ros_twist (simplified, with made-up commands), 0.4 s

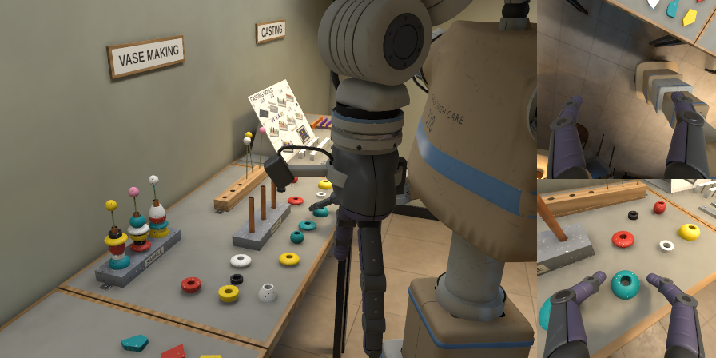R 216 -530 34, 47 -67 -58, -82 -58 0, 60, tips 0 -39 146, 0 38 147. L 323 368 371, 0 0 -100, 0 -100 0, 126, tips 0 75 146, 0 -74 147. Base. Camera 418 744 640, -3 -93 -38, -100 3 -1

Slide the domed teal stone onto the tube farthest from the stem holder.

right_twist: {linear: {x: 0.002, y: -0.001, z: -0.045}, angular: {x: 0.00, y: 0.00, z: 0.00}}
right_gripper: {position: 0.060}
right_thumb: {thumb_x: 0.000, thumb_y: 0.000, thumb_z: 0.000}
right_index: {index_x: 0.000, index_y: 0.000, index_z: 0.000}
left_twist: {linear: {x: 0.000, y: 0.000, z: 0.000}, angular: {x: 0.00, y: 0.00, z: 0.00}}
left_gripper: {position: 0.126}
left_thumb: {thumb_x: 0.000, thumb_y: 0.000, thumb_z: 0.000}
left_index: {index_x: 0.000, index_y: 0.000, index_z: 0.000}
cmd_vel: {linear: {x: 0.000, y: 0.000}, angular: {z: 0.000}}
